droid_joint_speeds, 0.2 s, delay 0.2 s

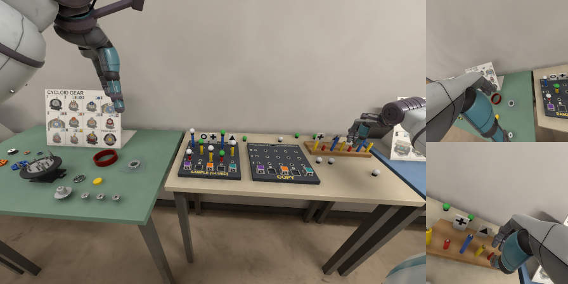R joints -16 67 59 83 57 -62 26, 460 -970 901, 3 -3 -100, 65 -76 5, 19, tips 22 38 153, 33 77 155, 9 78 154. L joints 118 19 -54 105 55 -115 65, 717 -41 1208, 0 0 -100, -100 0 0, 119, tips 22 14 152, 30 -130 154, 6 -130 154. Torso joints 383. Base. Camera 229 -45 1351, 71 -42 -56, -50 -86 0

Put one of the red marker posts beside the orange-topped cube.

[0.03, -0.02, -0.17, -0.03, -0.03, 0.14, 0.05, 0.91, -0.001, 0.026, -0.002, 0.000, -0.027, 0.004, 0.000, -0.025, 0.000, 0.00, 0.00, 0.00, 0.00, 0.00, 0.00, 0.00, 0.00, 0.000, 0.000, 0.000, 0.000, 0.000, 0.000, 0.000, 0.000, 0.000, 0.000, 0.000, 0.000, 0.00]
